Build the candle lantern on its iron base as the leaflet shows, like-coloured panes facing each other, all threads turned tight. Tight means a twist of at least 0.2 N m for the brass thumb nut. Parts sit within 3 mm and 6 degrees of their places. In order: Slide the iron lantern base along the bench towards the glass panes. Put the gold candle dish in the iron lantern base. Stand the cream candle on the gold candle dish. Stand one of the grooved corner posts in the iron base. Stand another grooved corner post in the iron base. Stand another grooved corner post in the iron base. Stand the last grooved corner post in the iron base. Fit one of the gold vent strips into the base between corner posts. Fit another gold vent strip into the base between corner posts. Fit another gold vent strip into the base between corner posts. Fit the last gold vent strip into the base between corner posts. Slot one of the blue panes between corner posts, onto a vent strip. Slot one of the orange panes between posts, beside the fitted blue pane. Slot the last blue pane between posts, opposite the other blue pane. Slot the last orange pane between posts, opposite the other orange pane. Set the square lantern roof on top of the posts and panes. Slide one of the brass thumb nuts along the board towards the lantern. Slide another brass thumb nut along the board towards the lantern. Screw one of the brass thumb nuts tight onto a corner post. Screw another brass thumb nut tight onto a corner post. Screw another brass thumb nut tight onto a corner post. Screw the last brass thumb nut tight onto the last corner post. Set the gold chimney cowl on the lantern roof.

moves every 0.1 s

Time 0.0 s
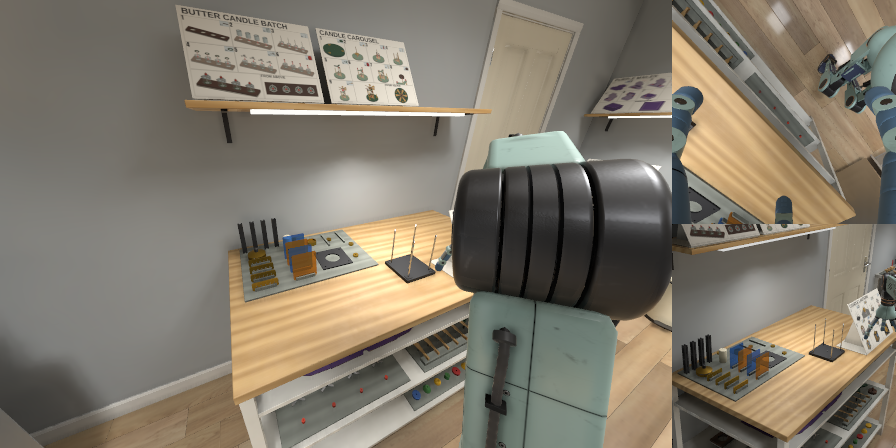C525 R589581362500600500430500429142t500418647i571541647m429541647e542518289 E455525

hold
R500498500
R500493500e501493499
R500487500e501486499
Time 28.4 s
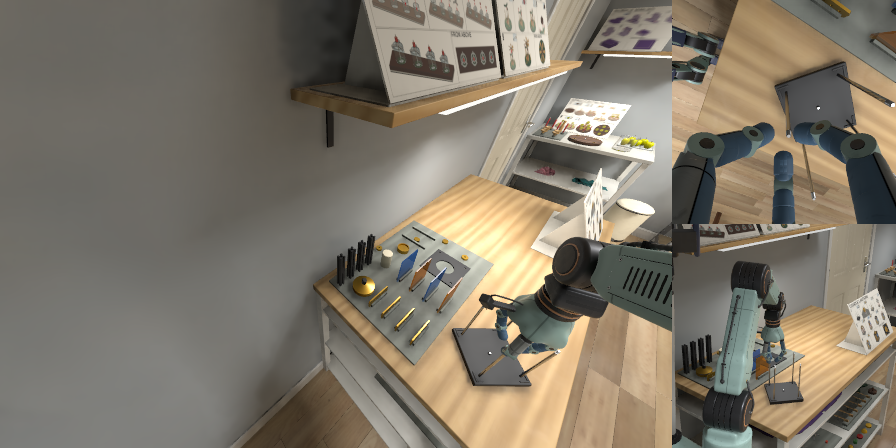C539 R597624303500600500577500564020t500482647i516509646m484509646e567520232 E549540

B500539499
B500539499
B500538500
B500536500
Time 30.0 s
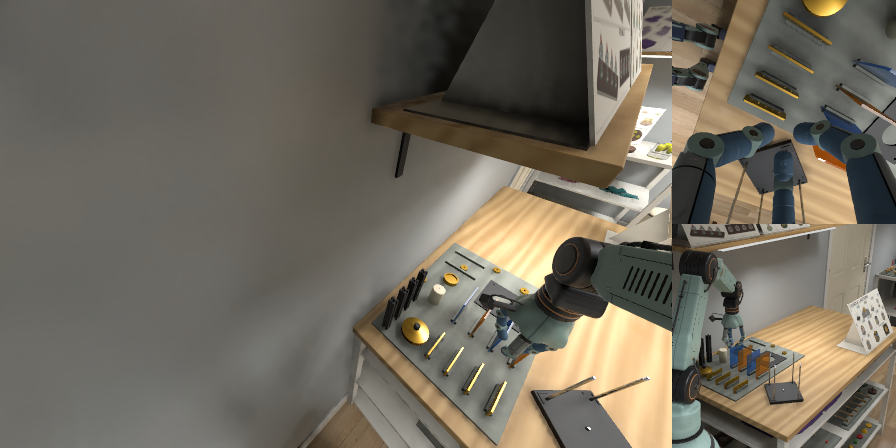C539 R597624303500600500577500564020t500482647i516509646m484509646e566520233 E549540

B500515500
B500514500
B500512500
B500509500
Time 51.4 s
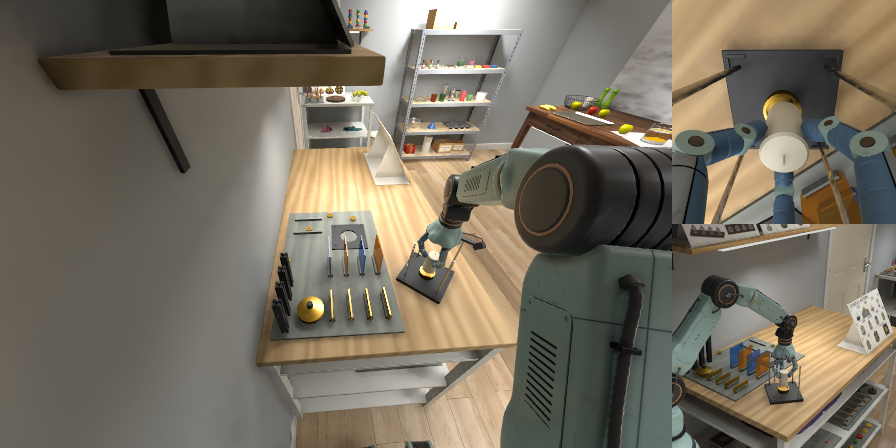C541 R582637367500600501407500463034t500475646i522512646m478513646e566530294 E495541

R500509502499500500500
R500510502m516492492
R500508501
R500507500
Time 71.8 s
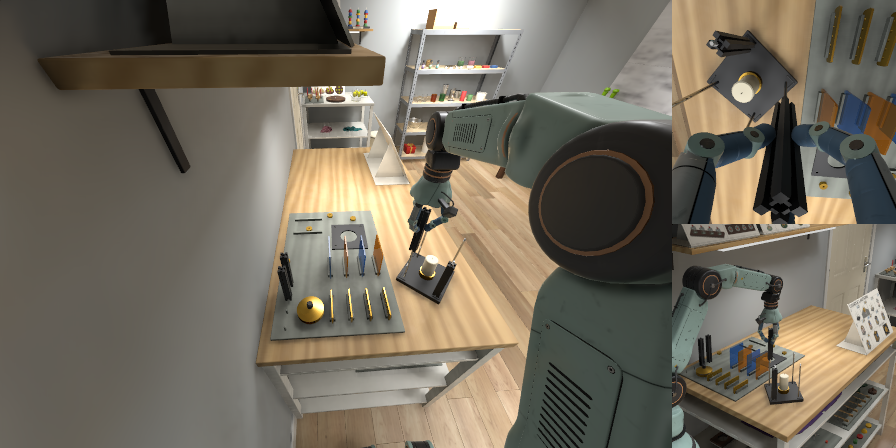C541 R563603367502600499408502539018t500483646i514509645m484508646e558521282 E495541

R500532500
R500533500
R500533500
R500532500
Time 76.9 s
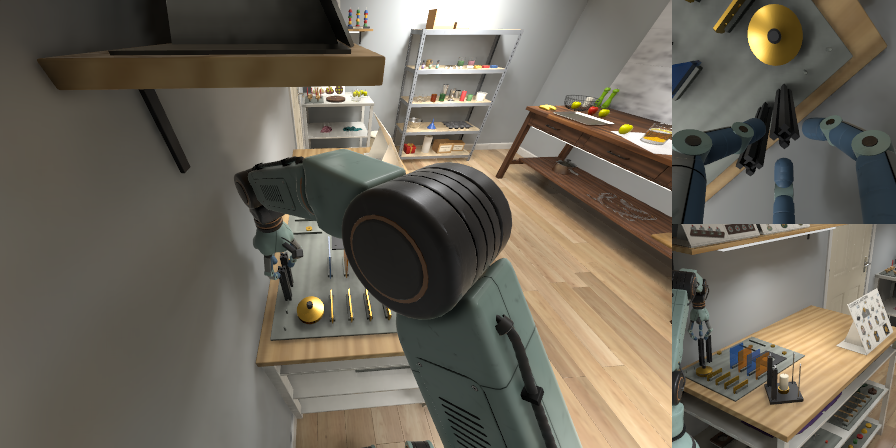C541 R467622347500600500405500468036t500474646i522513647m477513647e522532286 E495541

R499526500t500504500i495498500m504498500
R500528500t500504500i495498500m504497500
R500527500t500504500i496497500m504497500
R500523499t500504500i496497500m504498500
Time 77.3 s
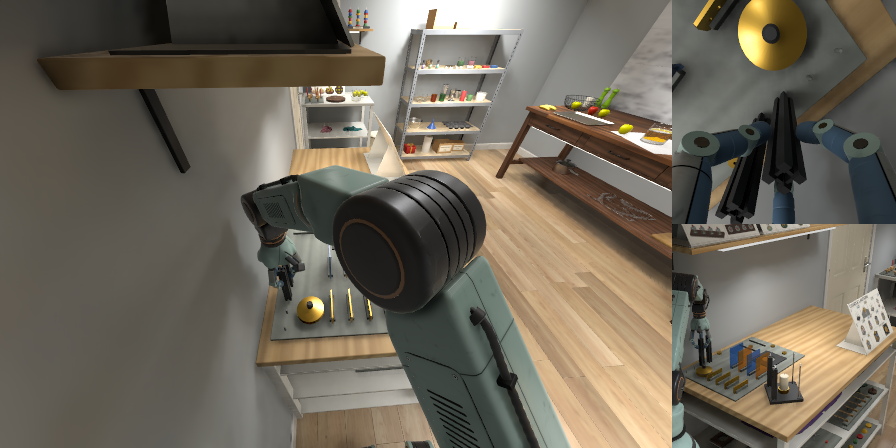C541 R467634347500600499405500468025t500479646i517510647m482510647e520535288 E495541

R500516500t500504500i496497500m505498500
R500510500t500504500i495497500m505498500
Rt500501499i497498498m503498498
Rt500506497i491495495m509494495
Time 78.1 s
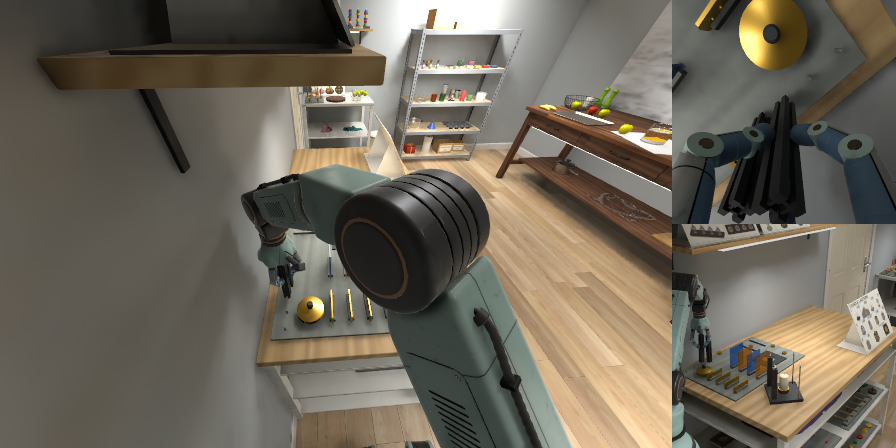C541 R468631347500600499405500468018t500482646i514507646m484509646e521534288 E495541

R519456504499503500500i486493492
R535459508500505500500
R549467510500507500500
R555473511500509500500
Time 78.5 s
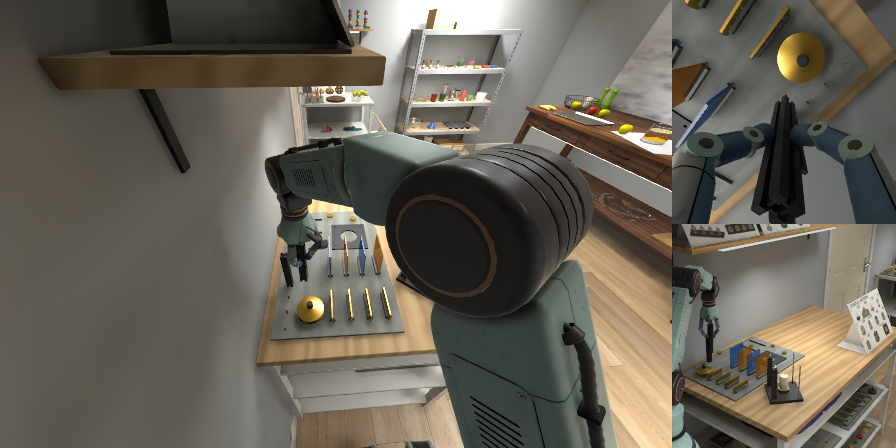C541 R484614351499600499403499476018t500482646i514508646m484509646e531527283 E495541

R556476512500509499500
R557478512500509499500
R557479512500509500500
R560479513500509499500
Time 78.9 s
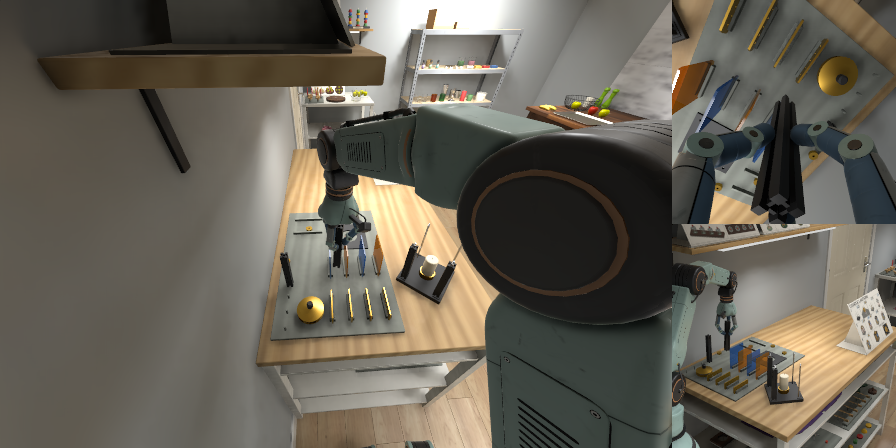C541 R509605356498600500401498490018t500482646i514508646m484509646e542521279 E496541

R560481513499509499500
R558483512499509499500
R559483513500510499500
R560484513500510499500
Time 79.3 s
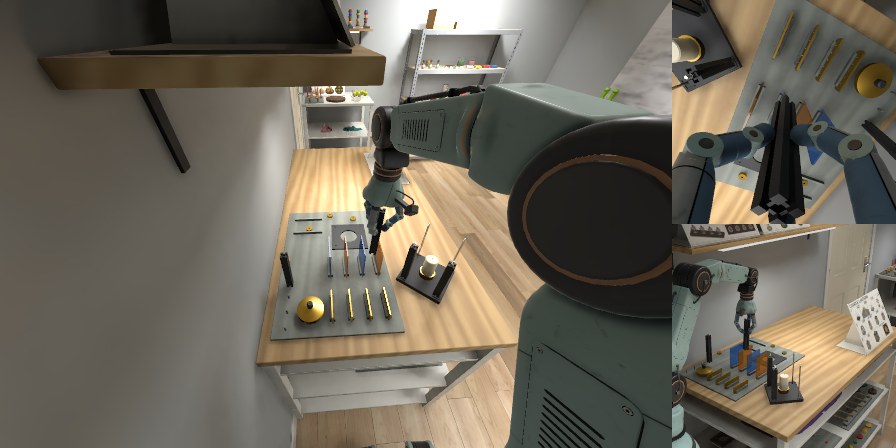C541 R535597361499600499400499504018t500482646i513508646m484509646e550519277 E496541

R560485512500509499500
R560486513500509499500i487493493m515489491
R559487513500510499500
R559489513500510499500
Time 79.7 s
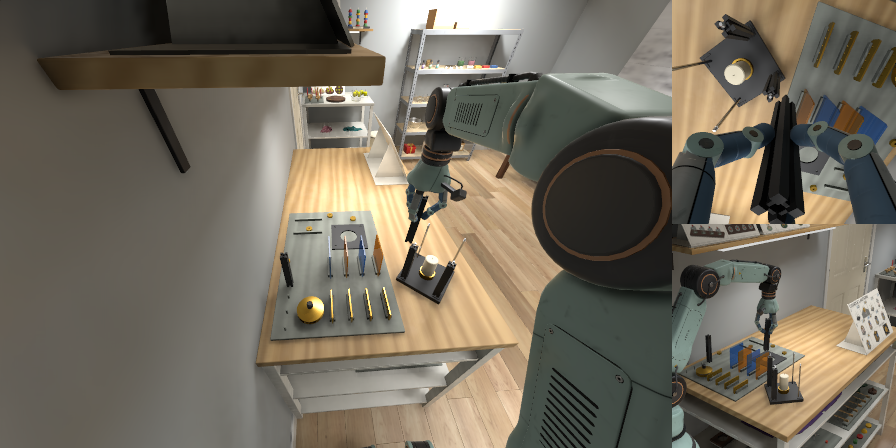C541 R561591367499600499402499518018t500482646i513508646m484508646e557520280 E495541

R560490513500509499500
R560493513500509499500
R560496512500509499500
R558500512500509499500
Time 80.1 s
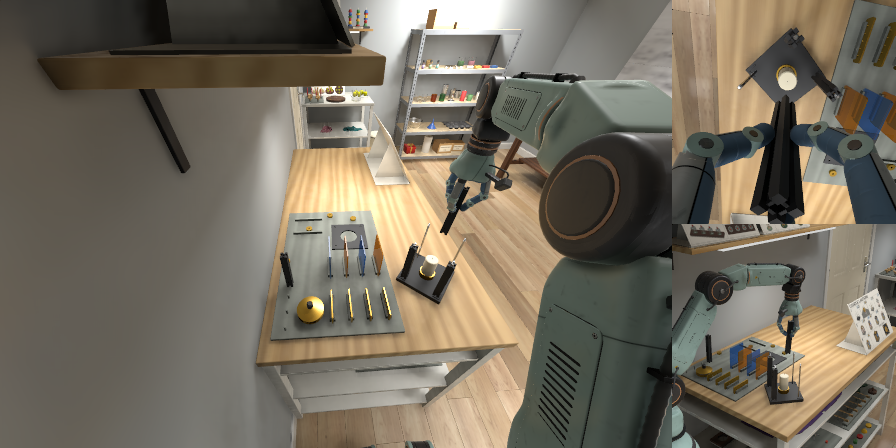C541 R587588372499600499405499532018t500482646i513508646m484508646e566525287 E496541

R551505511500508500500
R536511508501506500500
R520514504501503499500
R508509501
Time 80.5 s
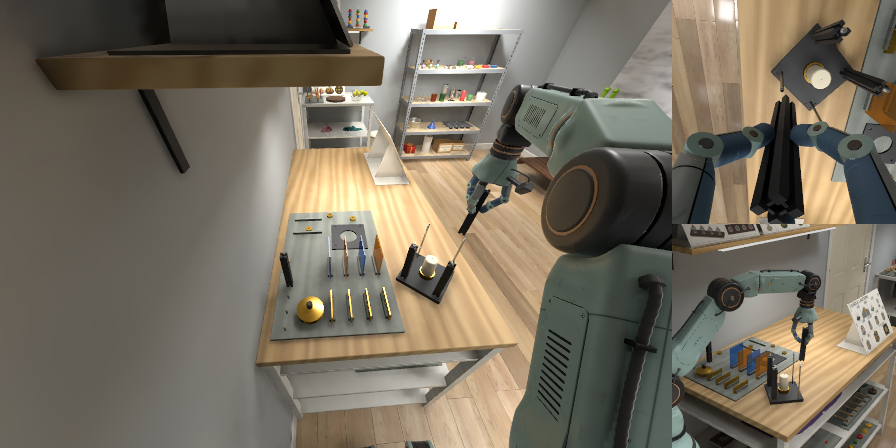C541 R601593375498600500408499538018t500482646i513508646m484508646e573531293 E495541

R501503500500501499500
hold
hold
R500500492501496497500
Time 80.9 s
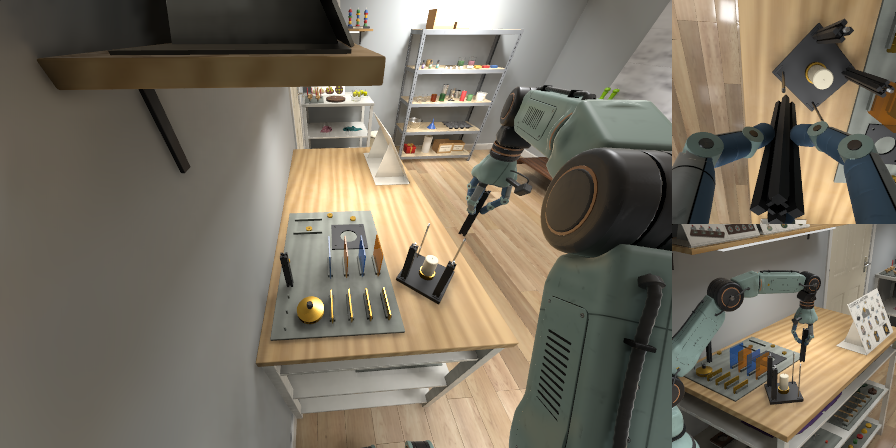C541 R601593375499600500408500539018t500482646i513508646m484508646e573531293 E496541

R499500485502493495500
R499499488502494497500
R499501496t499512494i488493493m516490490
R500506501
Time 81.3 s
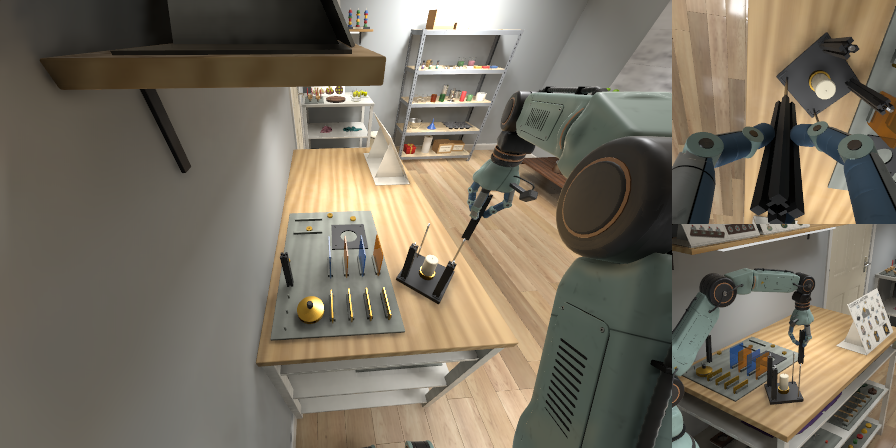C541 R601594371503600502405502532018t500482646i513508646m484508646e571526288 E496541

R500507501
R500507499
R500508499
R500508500
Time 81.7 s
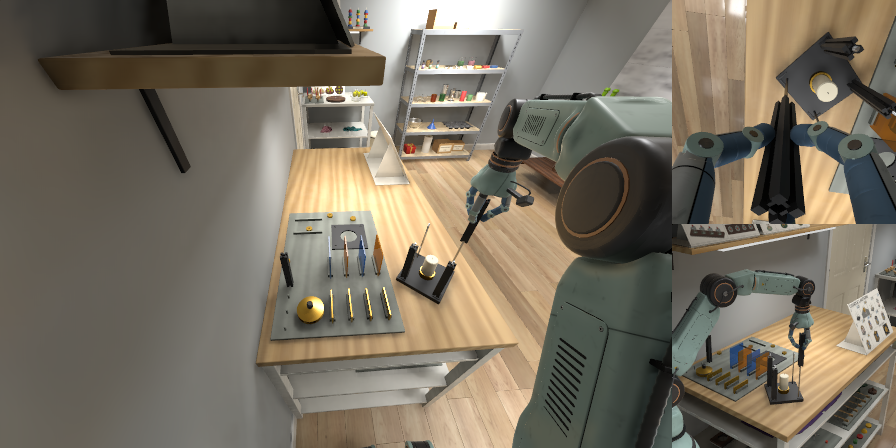C541 R601598371503600502405502532018t500482646i513508646m484509646e571526288 E495541

R500507501
hold
Rt499511494i489493494m515489491
R500504500
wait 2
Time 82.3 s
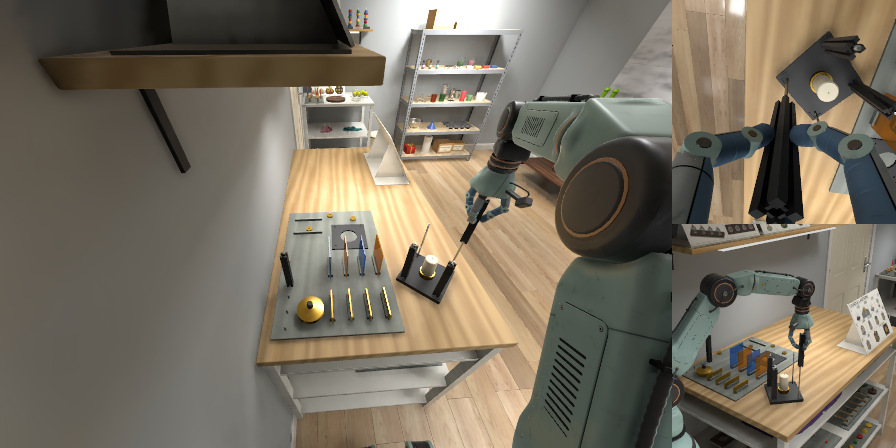C541 R601598371503600502405502532018t500482645i513507645m484508646e571526288 E495541

R498503500500500500500
R497502500501500500500
R499502500
R502502500
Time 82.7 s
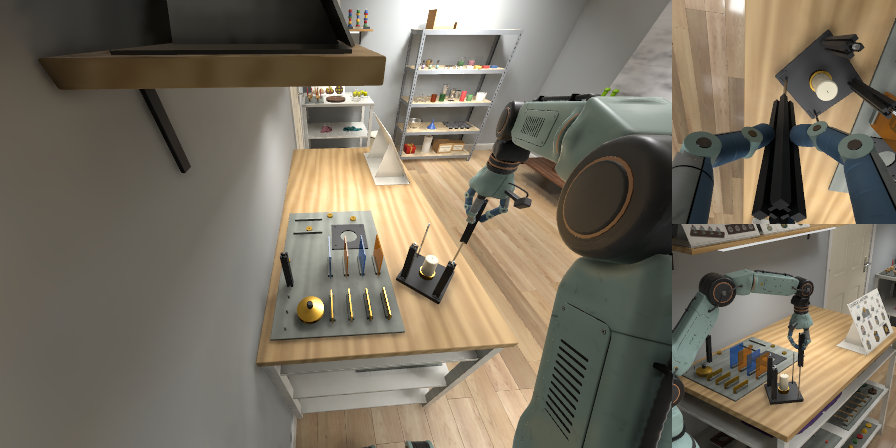C541 R600598371503600503405502532018t500482645i513507645m484508646e570526287 E495541

R504502500t499512495i490494495m516490491
R504502500
R501504500
R498505500
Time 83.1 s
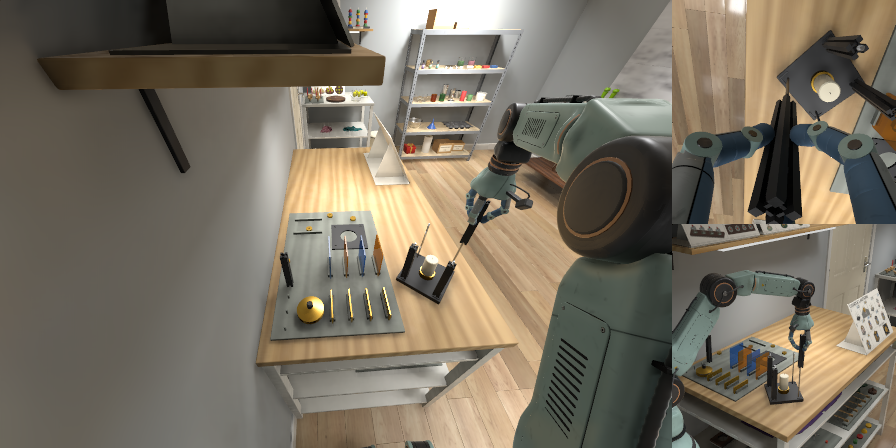C541 R601599371503600503405502532018t500482645i513507645m484508646e571526288 E495541

R498502500
hold
hold
R500510500
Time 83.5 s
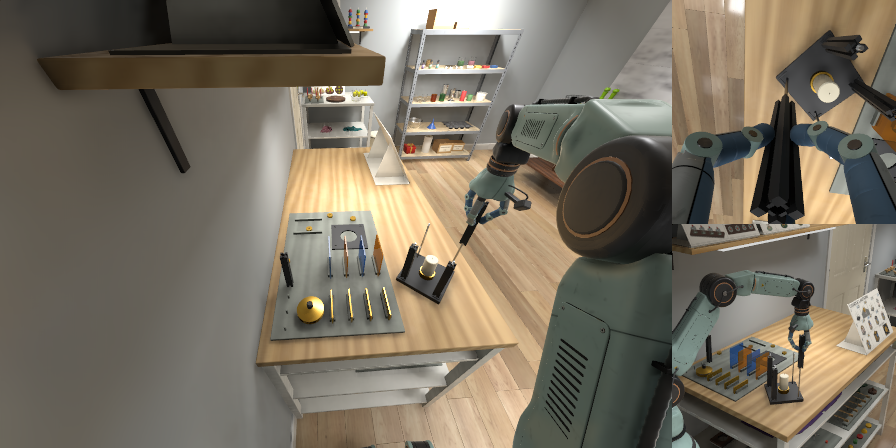C541 R601600371503600503405502532018t500482645i514507646m484508646e570526288 E495541

R500521500
R500529500t499512494i490494495m516489490
R499531501
R499533500
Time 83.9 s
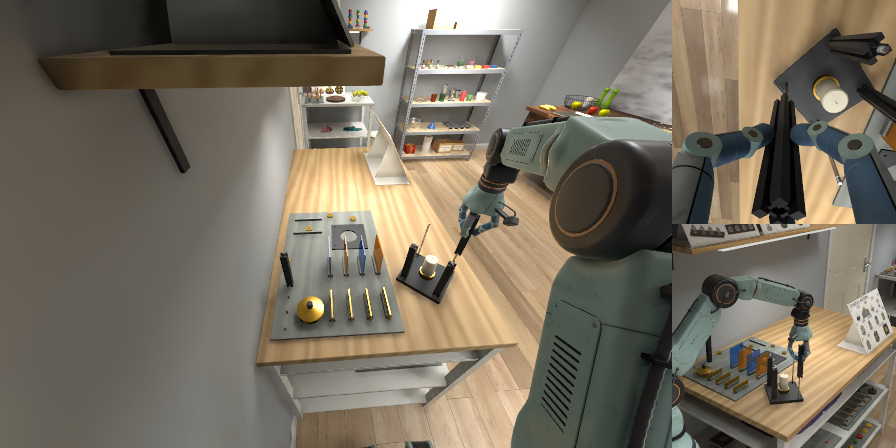C541 R601613371503600503405502532018t500482645i514507646m484508646e571527290 E495541

R500532500500500500500
R499533500
R499534501499500500500
R499532501
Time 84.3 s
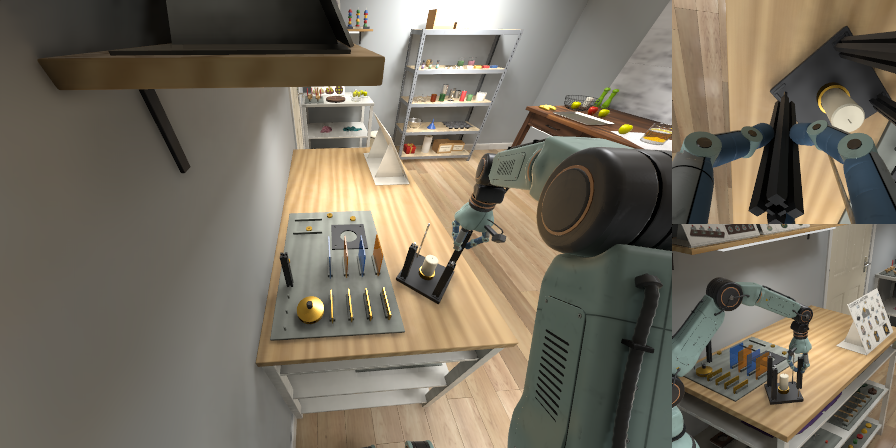C541 R601627371503600502405502532018t500481645i514506646m485508645e572531293 E495541

R499529500
R498521500
R498514500
R500509501
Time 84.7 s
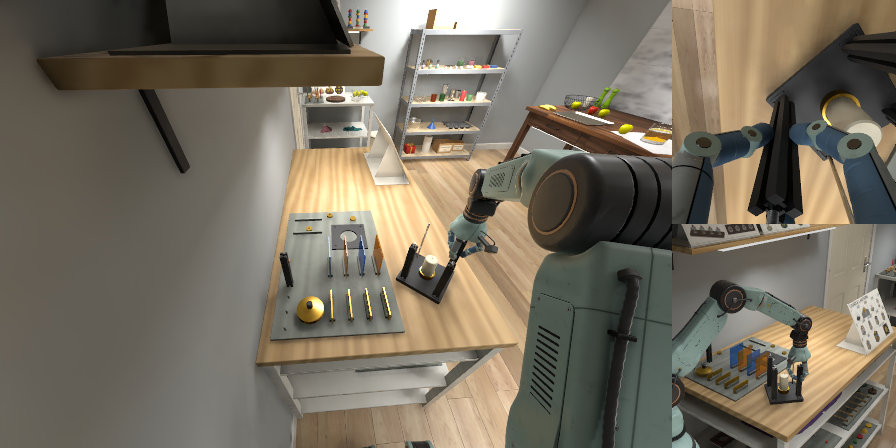C541 R600635371503600502405503532018t500481645i514506646m485508645e573533296 E495541

R501507501
R501504501
Rt499513495i490496496m516489491
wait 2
R500501501t499506497i495498498m508494496
Rt500500499i500499500m500499500
R500500501t500498500i502501500m498501500
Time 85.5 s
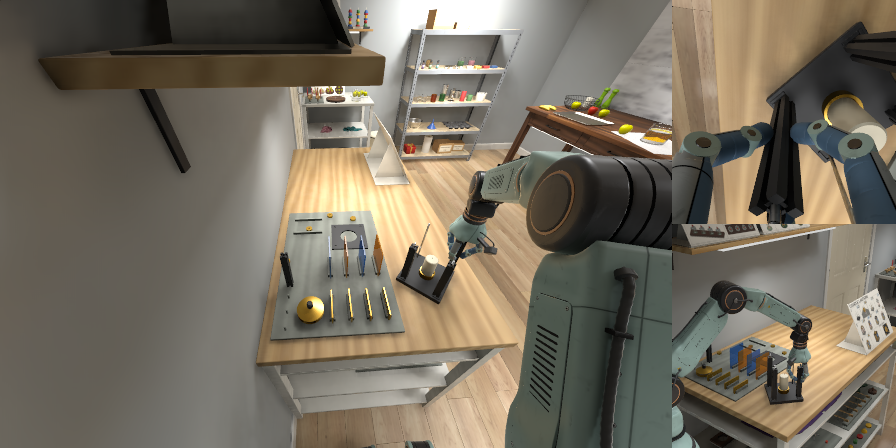C541 R601636371503600502405502532020t500480646i515507646m484508646e573534297 E495541

R500498500t500496500i503502500m496502500
R500488500t500493500i508506500m494504500
R500475500t500492500m494504500
R500458500t500496501
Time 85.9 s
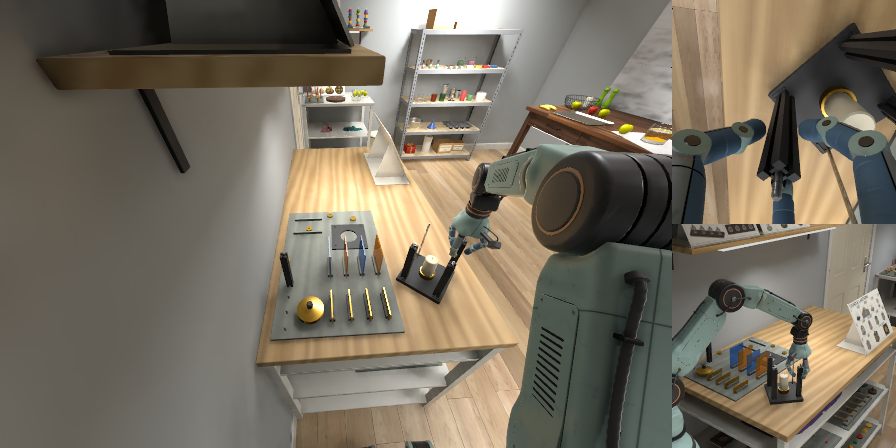C541 R601629371503600502405502532036t500472646i522512646m478512646e572532295 E495541

R497448499i503503501m497502501
R485450499500498500500
R469461497499496500500i501501500
R452477496499493500500
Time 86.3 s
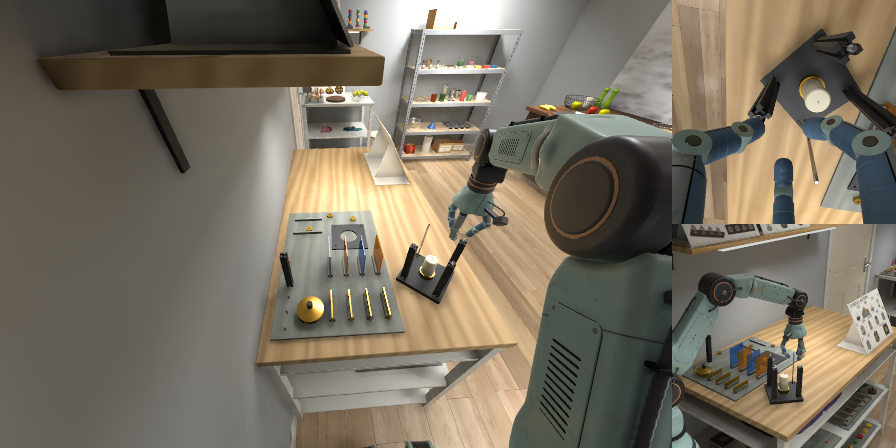C541 R591610370504600502404503528039t500473647i524514647m476513647e568526288 E495541

R442490495499492501500
R437497494499491501500t500499500
R436499494499491501500
R437499495499491501500
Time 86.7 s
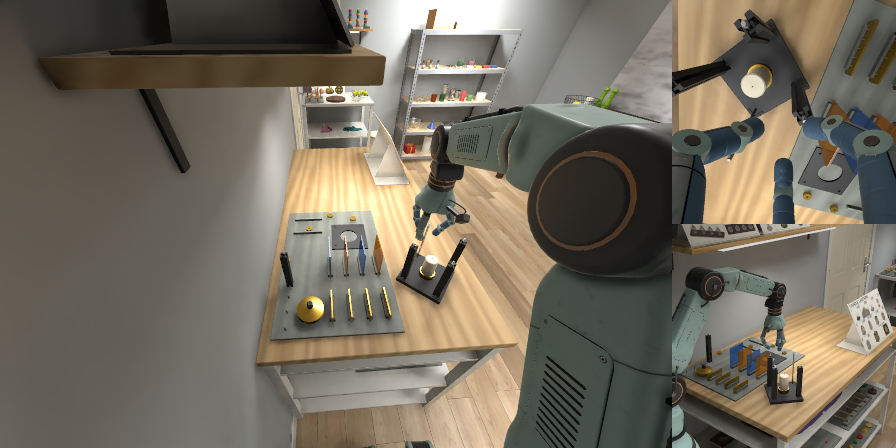C541 R564608368503600501401503515040t500472647i524514646m476513647e559522283 E495541

R435500495499491501500
R435501494500491501500
R437502494500491501500
R437502495499491501500
